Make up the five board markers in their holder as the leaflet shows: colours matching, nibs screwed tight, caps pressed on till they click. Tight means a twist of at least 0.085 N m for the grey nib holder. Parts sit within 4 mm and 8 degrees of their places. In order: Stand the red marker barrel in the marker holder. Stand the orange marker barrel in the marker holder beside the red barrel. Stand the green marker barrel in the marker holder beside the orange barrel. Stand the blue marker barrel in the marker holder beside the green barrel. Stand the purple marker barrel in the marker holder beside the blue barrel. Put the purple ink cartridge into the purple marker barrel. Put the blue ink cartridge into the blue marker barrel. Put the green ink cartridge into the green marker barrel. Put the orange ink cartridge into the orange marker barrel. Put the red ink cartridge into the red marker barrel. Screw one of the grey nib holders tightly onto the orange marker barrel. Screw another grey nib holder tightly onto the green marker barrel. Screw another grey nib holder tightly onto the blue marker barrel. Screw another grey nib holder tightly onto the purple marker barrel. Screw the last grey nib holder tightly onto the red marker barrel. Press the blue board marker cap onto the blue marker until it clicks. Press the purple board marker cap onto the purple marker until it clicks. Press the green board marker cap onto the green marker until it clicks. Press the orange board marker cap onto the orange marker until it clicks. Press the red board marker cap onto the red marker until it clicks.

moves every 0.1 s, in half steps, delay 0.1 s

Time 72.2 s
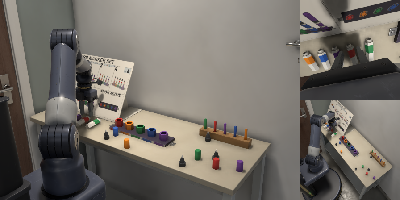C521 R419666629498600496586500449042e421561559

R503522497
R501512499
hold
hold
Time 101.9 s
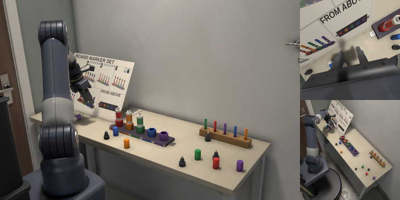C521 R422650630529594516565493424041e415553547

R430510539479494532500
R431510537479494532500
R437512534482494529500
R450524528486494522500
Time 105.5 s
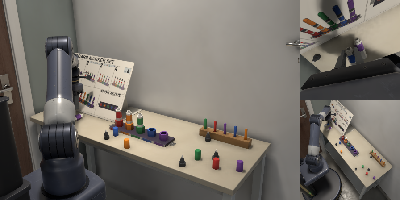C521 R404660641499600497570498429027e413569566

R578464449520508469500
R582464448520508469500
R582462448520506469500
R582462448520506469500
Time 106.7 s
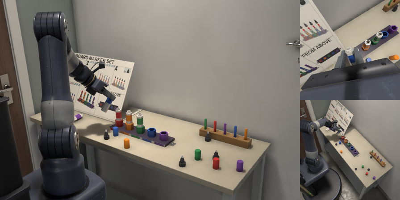C521 R456635608562571534555492417027e421542522

R582456445521510468500
R581456446521508468500
R578458447521508468500
R579460445521508468500
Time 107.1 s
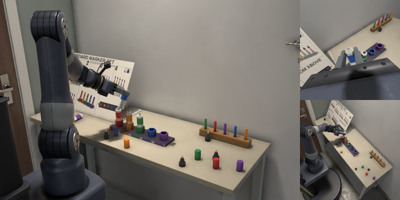C521 R473626596578549539548494412027e422540512

R579466445521508468500
R574482448520508469500
R567502453517508472500
R555528460514506478500
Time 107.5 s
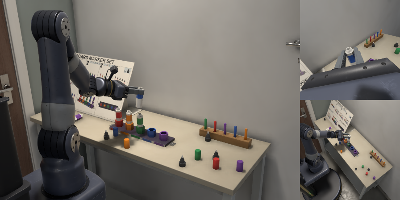C521 R490621585588524540542497409027e424539510

R541552470512504484500
R527572482508504488500
R516580488505502491500
R508564494
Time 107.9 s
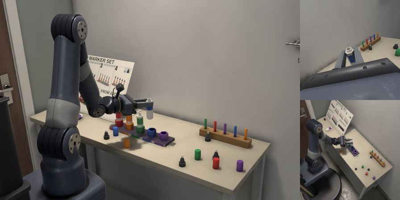C521 R498634579591512539539499408027e433545529

R503544497
R500520500
R500506500
R500500497
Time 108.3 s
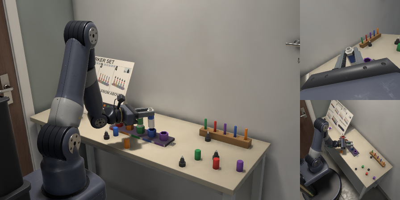C521 R498642579592510539539500408027e440552543

hold
hold
hold
R504506501500498503500
R506512503500498506500
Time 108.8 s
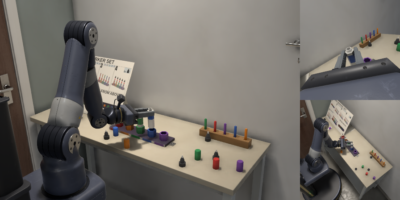C521 R498642579592511539539500408027e440552543

R504518501
R501520501
R500526500
R500530500
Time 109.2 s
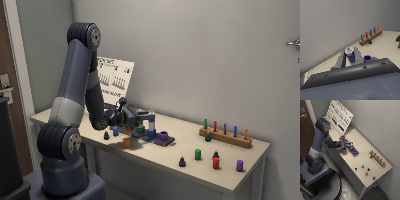C521 R499646579591513539540501408027e441554546

R500528500500498500500
R499522499
R499514499
hold
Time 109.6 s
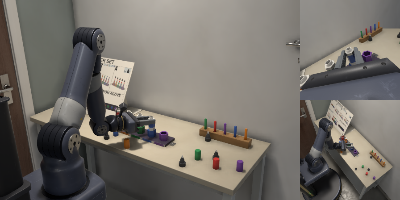C521 R499652579591513540540500408027e444560552

R500500500
hold
R500500500501500501511
hold
hold
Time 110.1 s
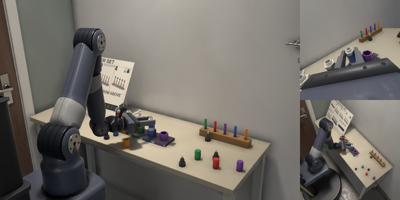C521 R499653579591512540540500408033e445560553

hold
hold
hold
R500482497
R500464497499500501500
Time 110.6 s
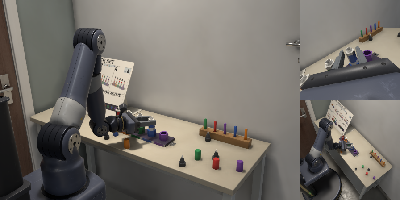C521 R499653580591513540540501408038e445560553

R494440500497500503500
R488424508496500504503
R474428517491496510500
R462444525487494518500
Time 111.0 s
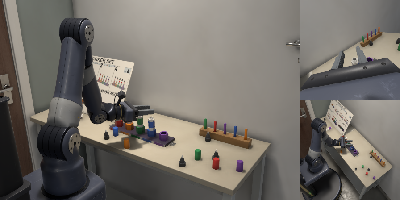C521 R497639581590516540541499409041e437549538

R447468535483494522500
R436490544481492526500
R430508550479490529500
R429518549477488531500
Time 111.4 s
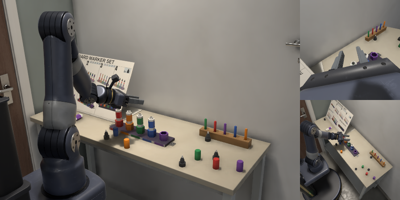C521 R484633590583537541546495411041e426541520

R429524549476488530500
R430526547477490528500
R429524546477490528500
R426524546477490531500
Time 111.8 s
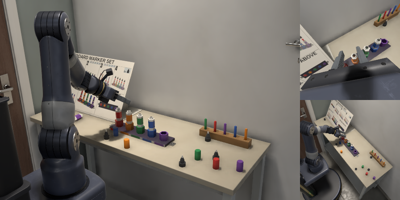C521 R468638601570560539555491417041e423541518

R427524545477490531500
R427524545477490531500
R427522545477490531500
R424520545476490530500
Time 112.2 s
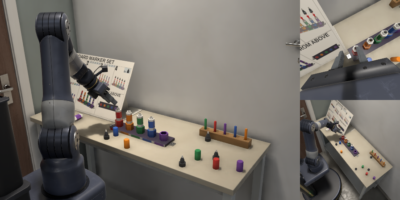C521 R452643611552579532563490423041e422542524

R424520545476490530500
R426520543477490531500
R426520543477490531500
R426518543479490529500
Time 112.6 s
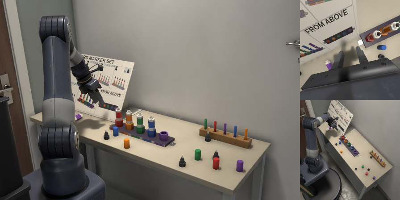C521 R435647621531593520570492429041e420546536

R427516542479490529500
R427516542479490529500
R430516539480490528500
R435518536481490526500
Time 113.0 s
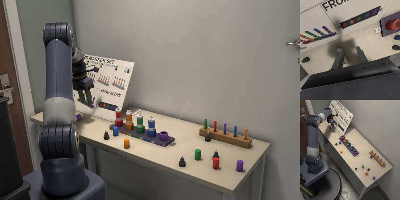C521 R419651631509599505577496436041e418554549

R450526528484494521500
R470538518489496515500
R485540508
R496534502
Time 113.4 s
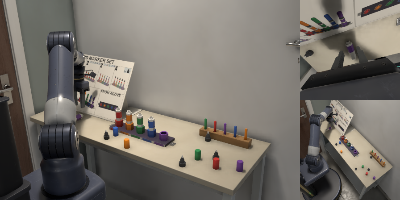C521 R409658637496600495580500440041e417564561

R500520497500500500500
hold
hold
hold
hold
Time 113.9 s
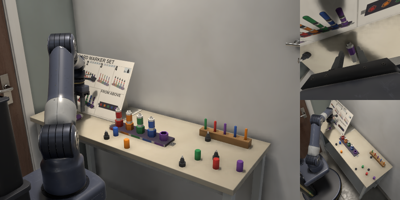C521 R409662637496600494580500440041e417566563

R500508497
R500522497
R500532497
R500534497
R501532499
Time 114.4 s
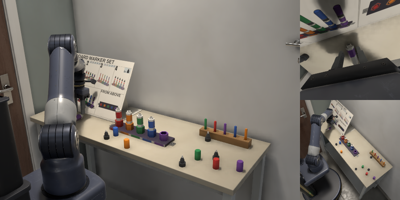C521 R409666637496600494580500440041e417567565

R501526499
R501512499
R500502497
hold
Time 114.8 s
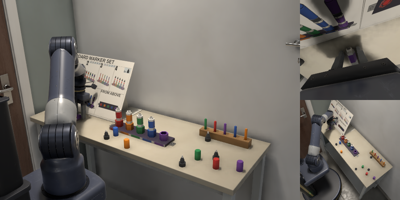C521 R409672637496600494580500440041e417569567

R500498497500498500460
hold
hold
hold
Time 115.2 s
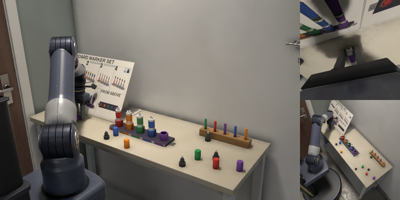C521 R409672636496600494580500440028e417569567

hold
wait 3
R501482499
R501464499
R508452494504502498500
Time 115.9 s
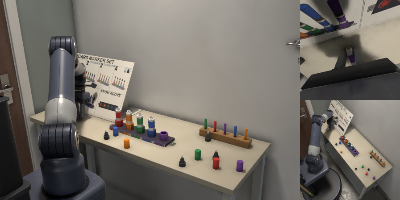C521 R409670637496600494580500440027e417569566

R518448486505502494500
R537454474509504487500
R555464463513508482500
R570466455519508476500
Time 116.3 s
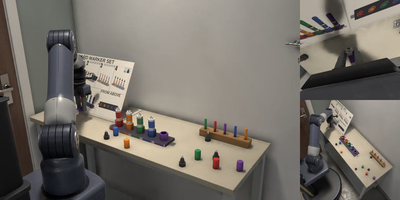C521 R414660633503600500579498438027e418562559

R580466451520508472500
R582464448521510471500
R584464446523510469500
R585462448523510469500
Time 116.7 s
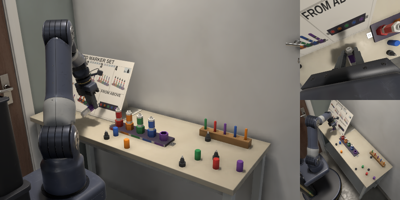C521 R432652623523596515573493432027e420551544

R585460448521510471500
R584460446521510471500
R584460446524510470500
R584460446524510470500
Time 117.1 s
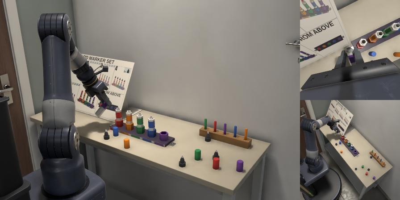C521 R450644612544585528567490426027e422544528

R584460446523512469500
R584458446523512469500
R584458446521510471500
R585456445523510469500
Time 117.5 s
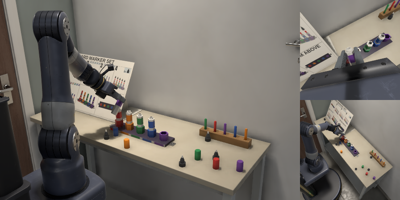C521 R468635600563568537559490420027e423540515

R582456445523510469500
R579456445523510469500
R582456445523512469500
R582460445524512470500
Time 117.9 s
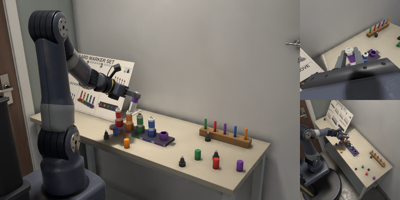C521 R485626588578546542551492414027e423539506

R581466444524510470500
R575480447521510471500
R570500450520510472500
R555528460516508477500
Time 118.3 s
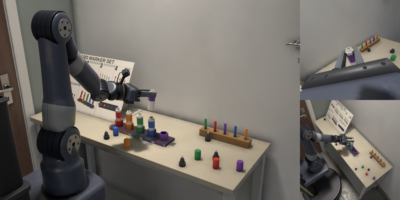C521 R502621576588522541543497410027e426539507

R544552469513506482500
R529572480511504488500
R516582488507502493500
R507568495
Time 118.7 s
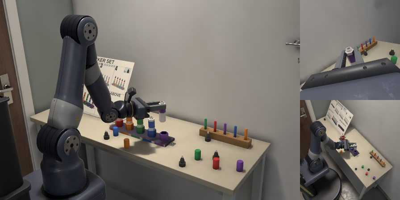C521 R511634570592508539539500408027e442545527

R504544498
R501520499
R500506497
hold
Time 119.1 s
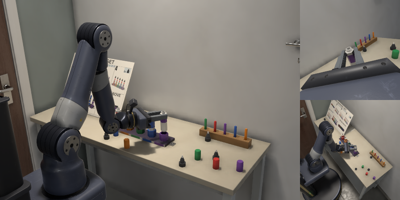C521 R511642570592507539539501408027e452554539

hold
hold
R500506500499498501500
R500514500497498503500
R500520500497498503500
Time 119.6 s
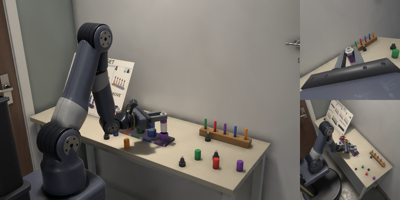C521 R511643570591508540540500408027e452554539

R500520500
R500524497
R500530500
R500530500
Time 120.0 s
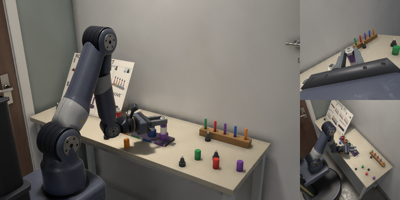C521 R511649570591509540540500408027e455557543

R499522499
R499512499
hold
R500504500
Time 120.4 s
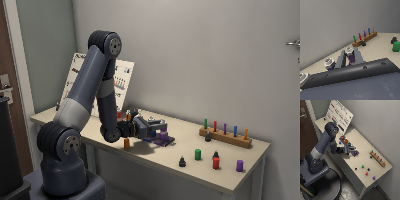C521 R511652570591509540540500408027e459562547

hold
R500504500499500501511
hold
hold
hold
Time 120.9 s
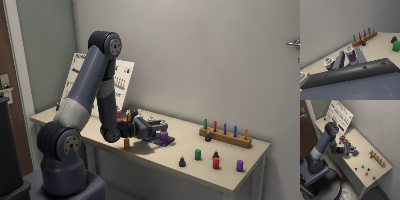C521 R511653570591509540540499408038e459563548

hold
hold
R501482499
R501464499501500501487
R504456504503506508500
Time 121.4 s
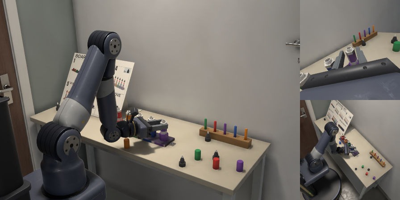C521 R511652570591509540540499408038e458561546

R508460510502512518500
R511472518504514525500
R512488519504518531500
R514498523505520534500
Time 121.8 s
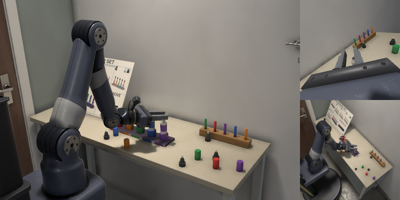C521 R513644572592519534533506406025e447550535

R512502522505520534500
R512502522505520534500
R511502521506518532500
R510502522506518532500
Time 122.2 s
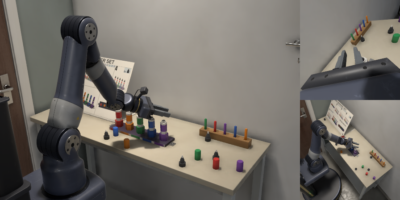C521 R516644578589541521516515402025e441546529

R510502522505520534500
R508502524505520534500
R508502524505520534500
R508502524505520534500
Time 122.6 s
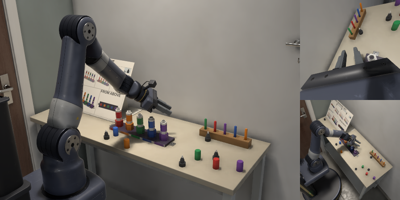C521 R518644584579561511497521402025e441546528

R508502524506520535500
R505500524506518535500
R505500524505518534500
R504500525506520532500
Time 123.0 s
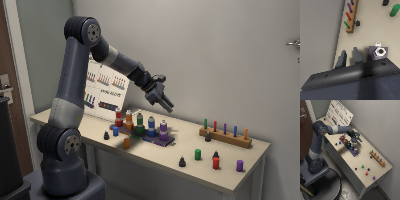C521 R520644589562578503478521405025e444548531

R504500528506520532500
R504498528506518532500
R506496527506518535500
R504496525505518534500
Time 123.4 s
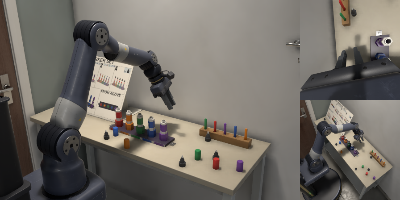C521 R521644596541591498459517410025e451552536

R506496527506518532500
R506494527506520532500
R506494527506520532500
R504496525504516528500
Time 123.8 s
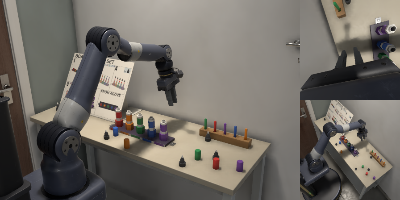C521 R523643602517599498443508418025e459559542

R502496518504512522500
R500496508502508513500
hold
hold
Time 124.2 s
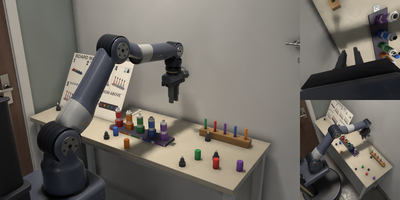C521 R523642606500600499435499424025e466566546

hold
B500493500
B500481500
B500468500
R504498496 B500458500
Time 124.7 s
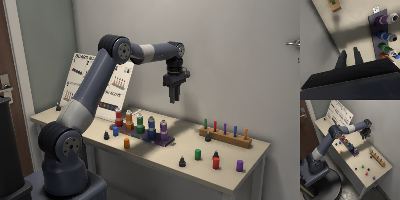C521 R526642604500600499435499424025e469566543

B499448500
B499442501
B499439501
B500438500
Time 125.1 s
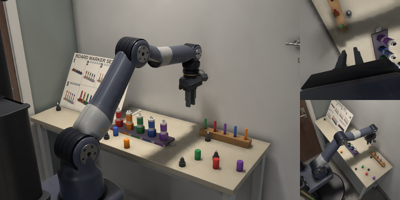C521 R543642591500600499435499424025e486566530

B500440500
B499445500
B499455500
B500465500
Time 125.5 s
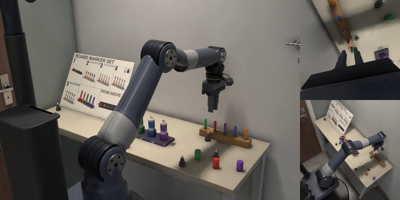C521 R564642575500600499435499424025e507566515

B500477501
B500490500
hold
hold
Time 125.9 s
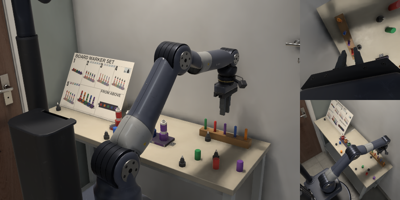C521 R573642569500600499435499424025e515566508

hold
hold
R501504496
R503510494
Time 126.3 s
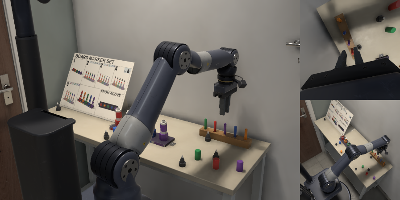C521 R572642569500600499435499424025e515566508

R503512494
R504510496503500500500
hold
hold
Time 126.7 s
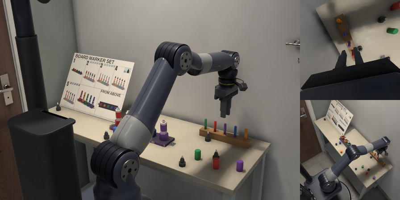C521 R573645568500600500435500424025e516566508

hold
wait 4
R497498497
hold
hold
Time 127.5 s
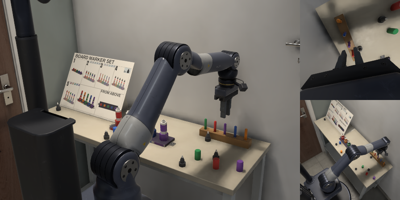C521 R573645568500600500435500424025e516566508

hold
R500510500
R500522500
R503536500
R503544500
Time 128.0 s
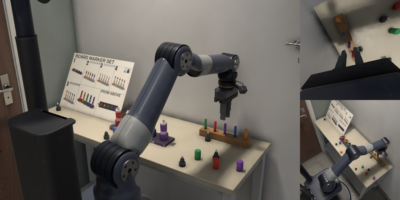C521 R573648568500600500435500424025e516567509

R501540499
R500526497
R500512497
hold
